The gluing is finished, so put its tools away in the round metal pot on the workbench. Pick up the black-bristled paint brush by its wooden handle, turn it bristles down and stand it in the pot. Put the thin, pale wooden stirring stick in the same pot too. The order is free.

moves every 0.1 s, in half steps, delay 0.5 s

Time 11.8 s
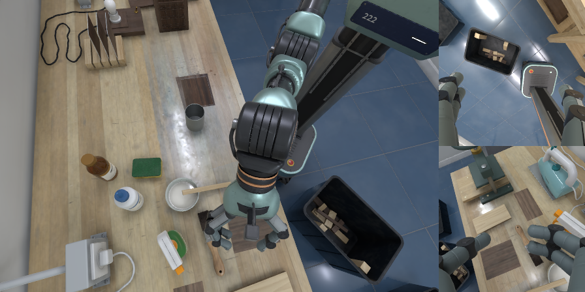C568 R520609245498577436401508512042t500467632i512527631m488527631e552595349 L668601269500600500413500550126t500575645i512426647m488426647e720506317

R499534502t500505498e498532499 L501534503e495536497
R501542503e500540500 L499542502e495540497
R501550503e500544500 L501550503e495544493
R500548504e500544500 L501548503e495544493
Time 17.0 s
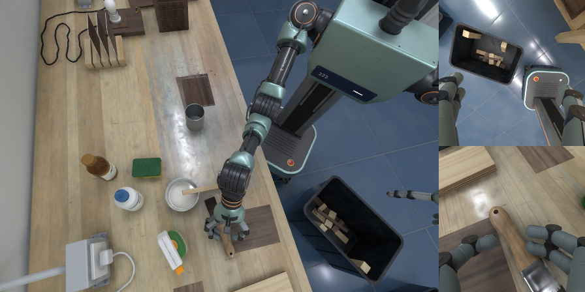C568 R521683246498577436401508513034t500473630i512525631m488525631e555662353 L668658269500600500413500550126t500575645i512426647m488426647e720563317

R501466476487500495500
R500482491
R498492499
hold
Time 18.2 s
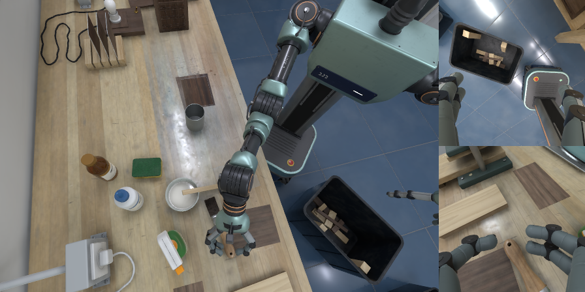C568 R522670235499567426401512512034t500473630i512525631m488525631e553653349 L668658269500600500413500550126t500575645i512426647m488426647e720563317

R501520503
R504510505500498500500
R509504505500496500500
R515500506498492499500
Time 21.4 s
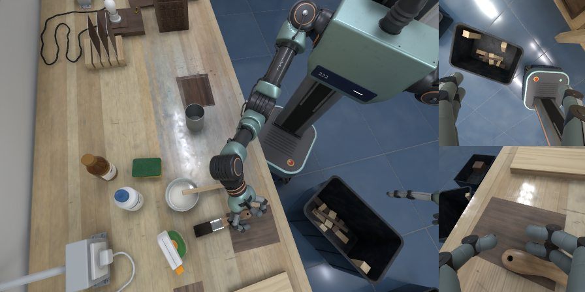C568 R541678258544573448423502437034t500473630i512525631m488525631e550662355 L668658269500600500413500550126t500575645i512426647m488426647e720563317

R482488504505460534500
R482488504505460537500
R482488504507460538500
R482486504507460538500
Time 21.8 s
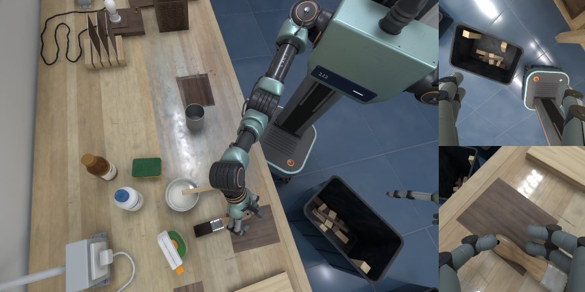C568 R537676259535586464447487416034t500473630i512525631m488525631e549649349 L668658269500600500413500550126t500575645i512426647m488426647e720563317

R482484504506462535500
R482486504506462535500
R482486504508462536500
R482486504508464531500
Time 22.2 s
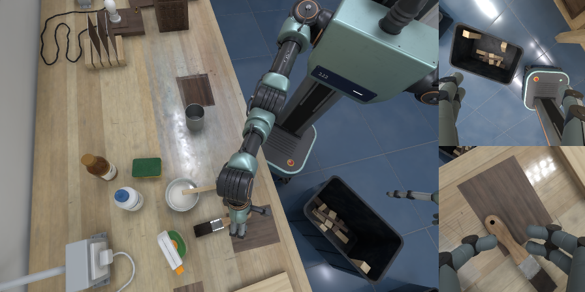C568 R533674259521595476478481404034t500473630i512525631m488525631e551638345 L668658269500600500413500550126t500575645i512426647m488426647e720563317

R483488502507466529500
R486490501505474521500
R492494503504484514500
hold
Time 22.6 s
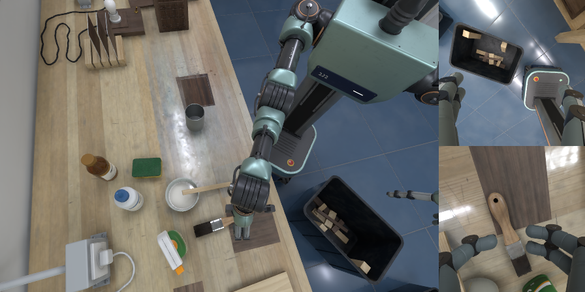C568 R528672259500599485511485402034t500473630i512525631m488525631e554631342 L668658269500600500413500550126t500575645i512426647m488426647e720563317

hold
R500498504
hold
hold
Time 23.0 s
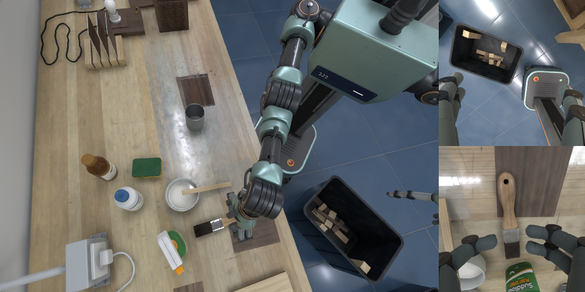C568 R525670259487598488532493406034t500473630i512525631m488525631e556627341 L668658269500600500413500550126t500575645i512426647m488426647e720563317

hold
hold
R501500507
hold
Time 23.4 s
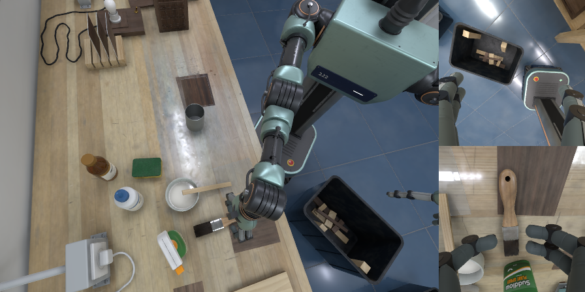C568 R525670259486598488533493406034t500473630i512525631m488525631e557626341 L668658269500600500413500550126t500575645i512426647m488426647e720563317

hold
hold
R504510505499498502500
R510526503
R512544502499498502500
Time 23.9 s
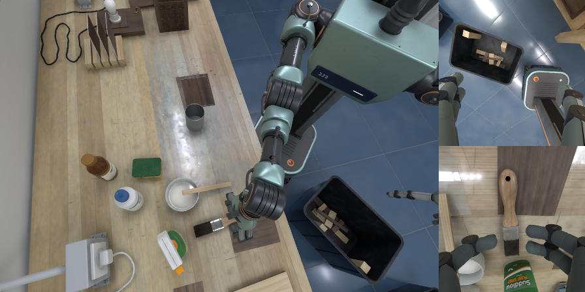C568 R525670259487598488532493406034t500473630i512525631m488525631e557627341 L668658269500600500413500550126t500575645i512426647m488426647e720563317

R514552503498500504500
R512558504498502504500
R505554503
R503542504
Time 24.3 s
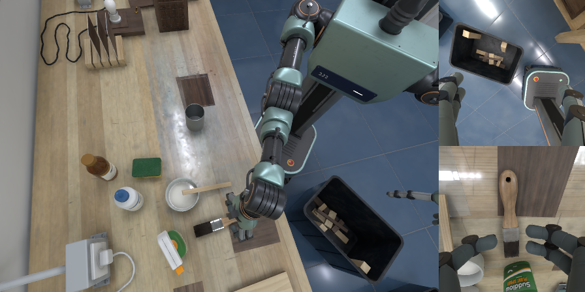C568 R526673259486598488533493406034t500473630i512525631m488525631e557631341 L668658269500600500413500550126t500575645i512426647m488426647e720563317

R500530504
R500518504
R500508504
R500502504
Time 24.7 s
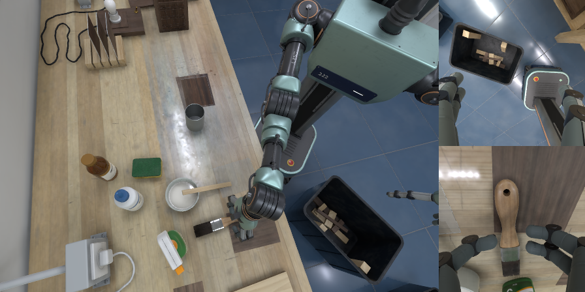C568 R528685259484598487533493406034t500473630i512525631m488525631e560640342 L668658269500600500413500550126t500575645i512426647m488426647e720563317

hold
hold
Rt500504500i500495500m500495500
hold
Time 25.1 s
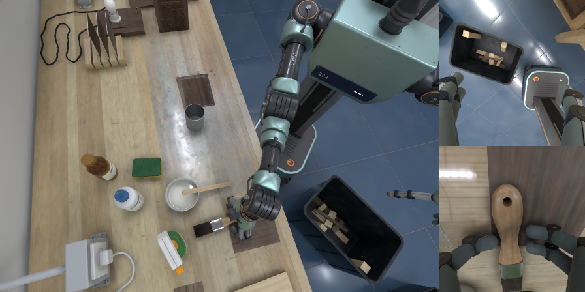C568 R528689259484598487533493406034t500474629i512525631m488525631e560642342 L668658269500600500413500550126t500575645i512426647m488426647e720563317

Ri500495500m500495500
Rt500503500i500495500m500495500
Ri500495500m500495500
Rt500503501m500495500
Rt500503501i500496501m500495500
Rt500499501i500501501m500495500
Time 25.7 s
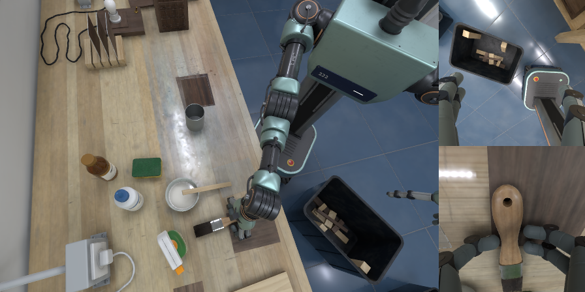C568 R528689259484598487533493406026t500477629i512521630m488520631e560642342 L668658269500600500413500550126t500575645i512426647m488426647e720563317

Rt500502498i500498499m500498498
Rt500508496i500494497m500494496
Rt500514492i500489494m500490493
Rt500514493i500489495m500489494
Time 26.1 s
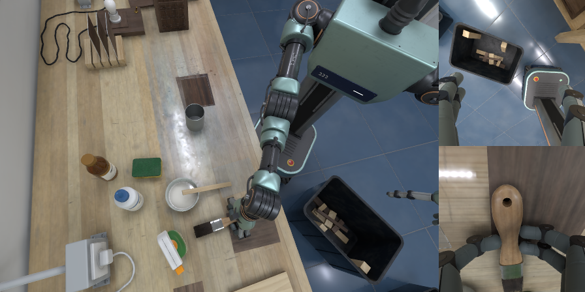C568 R528689259484598487533493406019t500480629i512516630m488516631e560642342 L668658269500600500413500550126t500575645i512426647m488426647e720563317

Rt500514493i500488495m500488494
hold
hold
R500496504 L499494502
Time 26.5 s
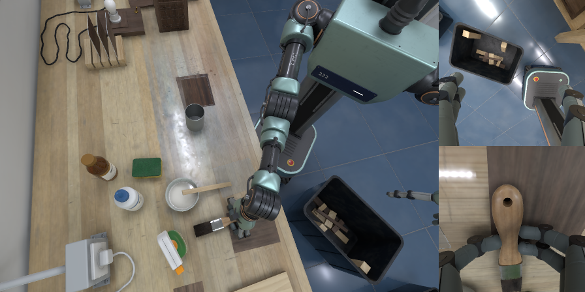C568 R528689259484598487533493406017t500481628i512515629m488514630e560642342 L668658269500600500413500550126t500575645i512426647m488426647e720563317

R500482504e500482500 L499480502e496482498
R498464504e500464500 L500462504e496464498
R499448502e498450499 L500450504e496454500
R500446504e499452497 L502450505e495456502
R500454504e500456500 L501456503e494458499
R501460503e500458500 L499462502e496460495
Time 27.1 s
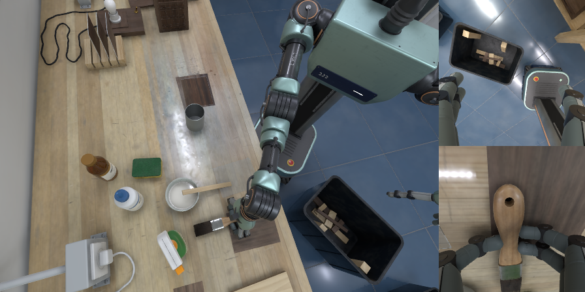C568 R528689259484598487533493406016t500482628i512515630m488514630e560641342 L668658269500600500413500550126t500575645i512426647m488426647e720562317

R501470503e500460500 L499470502e496464491
Re500474500 Le497476492
Ri500487493m500487493
hold
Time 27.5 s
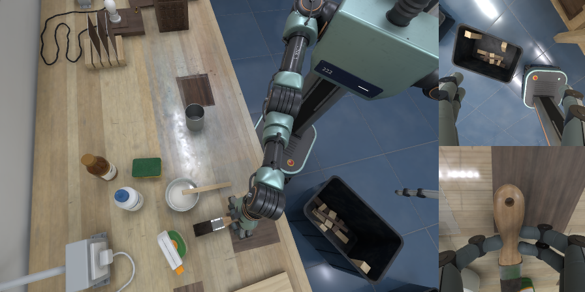C568 R528679259484598487533493406016t500482628i512515630m488514630e560632342 L668648269500600500413500550126t500575645i512426647m488426647e720553318

hold
hold
R498492508496502498500
R496488512493506492500
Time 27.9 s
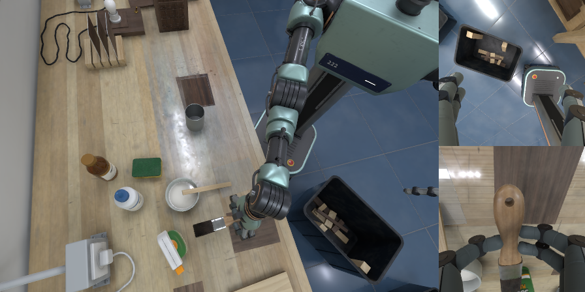C568 R528675259484598487533493406016t500482628i512515630m488514630e560627342 L668644269500600500413500550126t500575645i512426647m488426647e720548317

R491478518488510485500
R484466521483516477500
R473454526478520468500
R464442531475522462500
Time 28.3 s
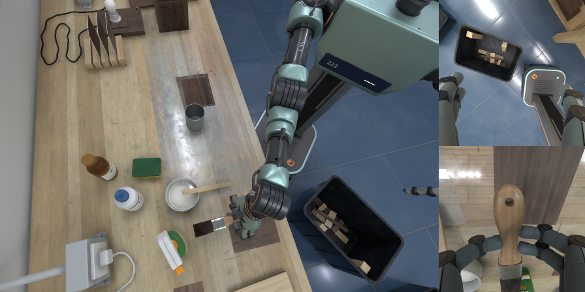C568 R528674259484598487533493406016t500482628i512515630m488514630e560628343 L668643269500600500413500550126t500575645i512426647m488426647e720548318

R456432536474524459500
R453428538477522458500
R451424542477522458500
R452424547478520457500
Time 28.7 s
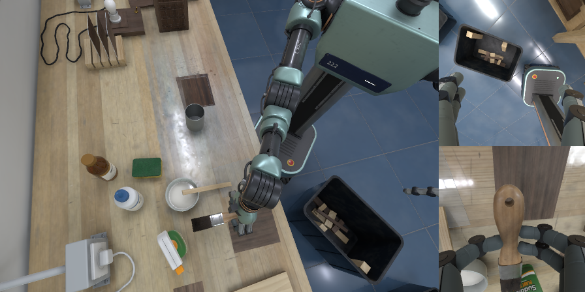C568 R526669262495597478522479405016t500482628i512515630m488514630e555636347 L668644269500600500413500550126t500575645i512426647m488426647e720548318

R454428557479518458500
R456432567481518458500
R462438577486516459500
R469440585487514459500
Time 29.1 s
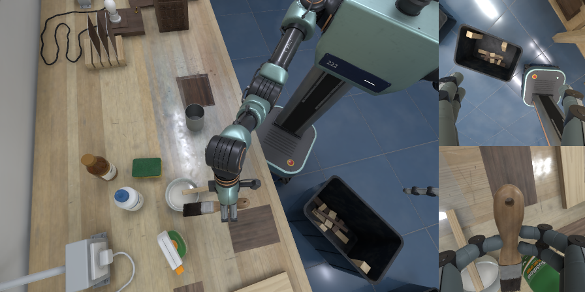C568 R517655268518590460497459409016t500482628i512515630m488514630e540638355 L668643269500600500413500550126t500575645i512426647m488426647e720548317

R475450595489510460500
R480458602493508462500
R486468608496508464500
R491478611500506466500
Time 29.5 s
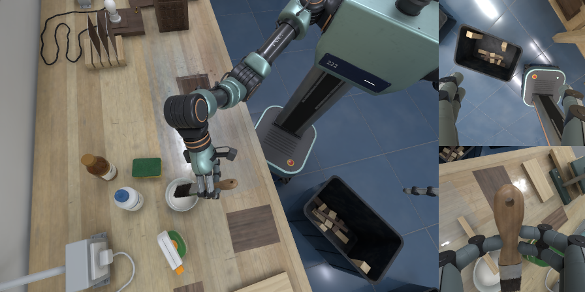C568 R508640280536574444470452418016t500482628i512515630m488514630e526640368 L668643269500600500413500550126t500575645i512426647m488426647e720548317

R495488617505504464500
R496494620510502464500
R493502612515500467500
R491506599517500468500
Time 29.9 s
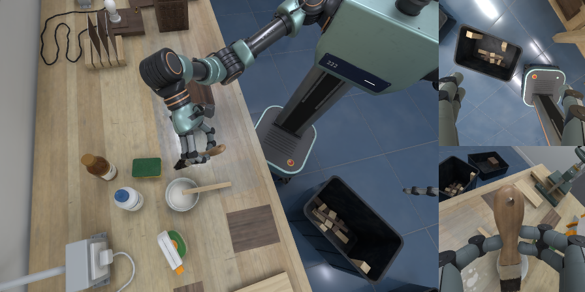C568 R503630300549559436451458424016t500482628i512515630m488514630e514643390 L667643269500600500413500550126t500575645i512426647m488426647e720548317

R490508574514500473500
R493506548511500483500
R500502522506498492500
R503500508
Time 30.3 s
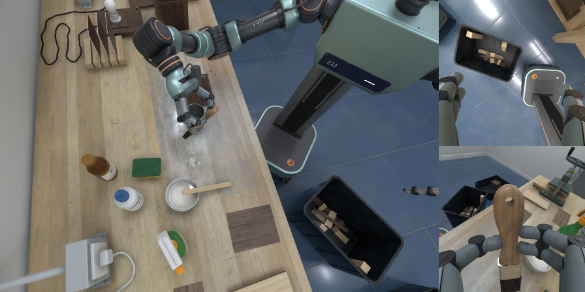C568 R501628325560548436439476424016t500482628i512515630m488514630e507642417 L667643269500600500413500550126t500575645i512426647m488426647e720548317

hold
R502498501
hold
hold
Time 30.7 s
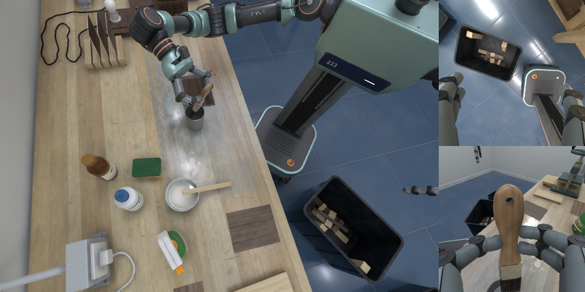C568 R499629339567544440436493423016t500482628i512515630m488514630e507638428 L667643269500600500413500550126t500575645i512426647m488426647e719548317

R503498499
hold
hold
hold
R500500509496500498500
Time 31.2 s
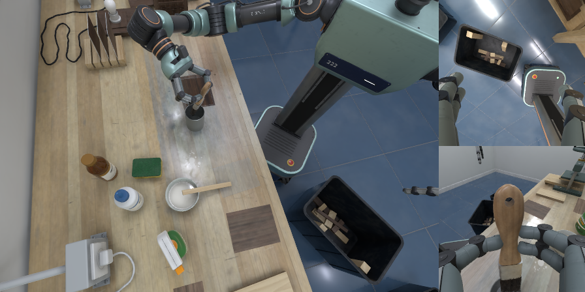C568 R499630339568544441437494423016t500482628i512515630m488514630e507638428 L667643269500600500413500550126t500575645i512426647m488426647e719548317

R495502518494502494500
R490506528492502489500
R489514533490502485500
R497560519492502489500t500513494i500487492
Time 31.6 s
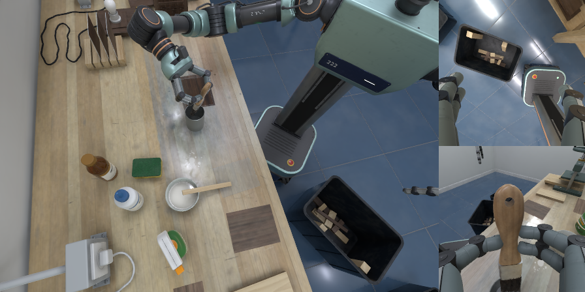C568 R499630339568544441437494423016t500482628i512515630m488514630e507638427 L667643269500600500413500550126t500575645i512426647m488426647e719548317

R504604505
R508600497
R508574497500500500500
R507550499
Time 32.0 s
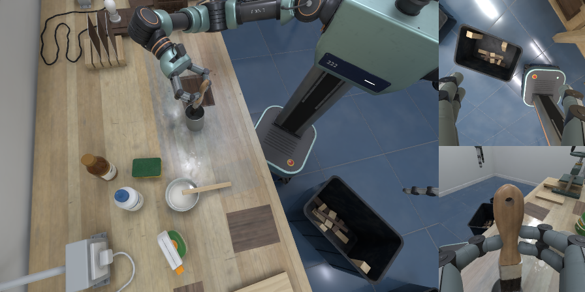C568 R498631342570537439436494423016t500482628i512515630m488514630e507635436 L667643269500600500413500550126t500575645i512426647m488426647e720548317

R504532500
R504518500
R503508499
R502504501
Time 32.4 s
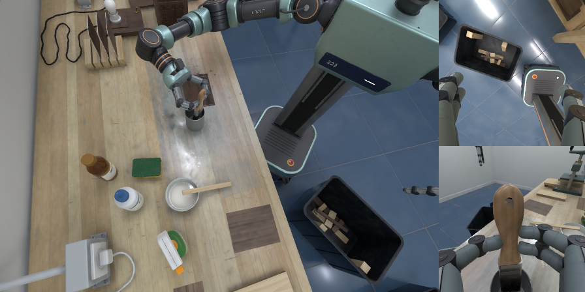C568 R498649343571532437435495424016t500481629i512515630m488514630e511642438 L667643269500600500413500550126t500575645i512426647m488426647e719548317

hold
hold
Rt500510496i500490495m500490495
Rt500503499i500496499m500497499
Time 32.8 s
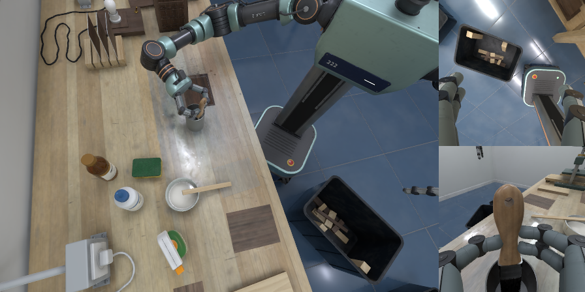C568 R499656343571532437435494424016t500481629i512515630m488514630e512645437 L667643269500600500413500550126t500575645i512426647m488426647e719548317

Rt500499500i500501500m500501500
Rt500498500i500502500m500502500
Rt500497500i500503500m500504500
Rt500496501i500504500m500504500
Rt500493500i500507500m500510500
Rm500507500
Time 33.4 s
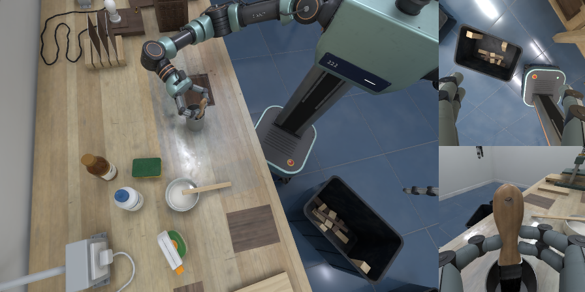C568 R499656343571533437435494424018t500480629i512516630m488514631e512645437 L668643269500600500413500550126t500575645i512426647m488426647e719548317

Rt500498500
hold
hold
R494494508t500501500
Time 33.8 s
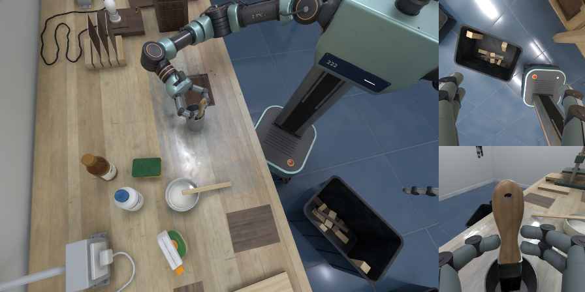C568 R498657343571533437435495424027t500476629i512520630m488519631e512645437 L667643269500600500413500550126t500575645i512426647m488426647e719548317

R484490514499500502500
R465484520497498510500
R449478523496496520500
R444476507493494535500
R446478487492490545500
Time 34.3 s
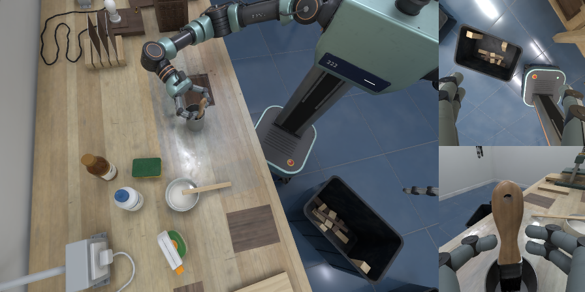C568 R498656343571533437435495424033t500474629i512524630m488524631e512645437 L667643269500600500413500550126t500575645i512426647m488426647e719548317

R460482468494490551500
R478488457494492554500
R492494446493492555500
R503500443497494553500
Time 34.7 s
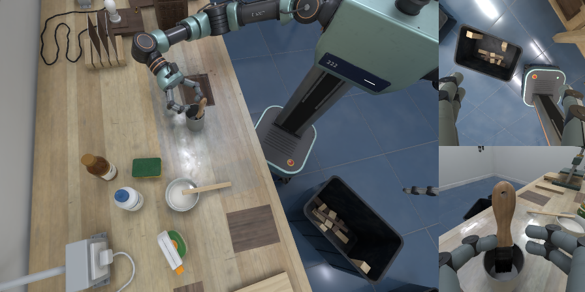C568 R488653347567541438439483423033t500474629i512524630m488524631e509641434 L667643269500600500413500550126t500575645i512426647m488426647e719548317

R513506437500494552500
R523510431502494553500
R530514430503496549500
R535516433505496546500
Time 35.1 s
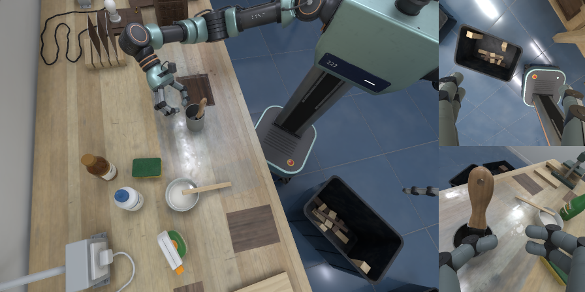C568 R481651338552561440456458420033t500474629i512524630m488524631e508642423 L667643269500600500413500550126t500575645i512426647m488426647e719548317

R538518436507496542500
R541518440510498537500
R543520444512498533500
R544520446513496532500
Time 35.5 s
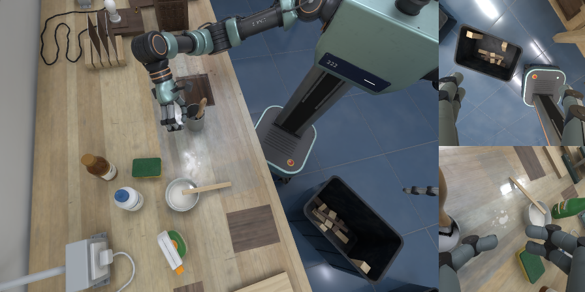C568 R484653325531575442476447419033t500474629i512524630m488524631e510646415 L667643269500600500413500550126t500575645i512426647m488426647e719548317

R543520448513496527500
R544522451516496526500
R545524454516496525500
R548524453519494524500
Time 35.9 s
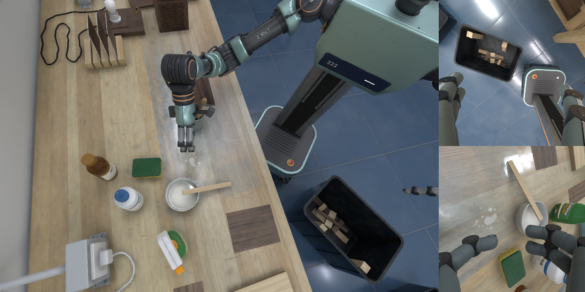C568 R493659310507585448495448414033t500474629i512524630m488524631e521657395 L667643269500600500413500550126t500575645i512426647m488426647e719548317

R550524452523492521500
R554524454527490521500
R551522459528488519500
R545520465528488515500
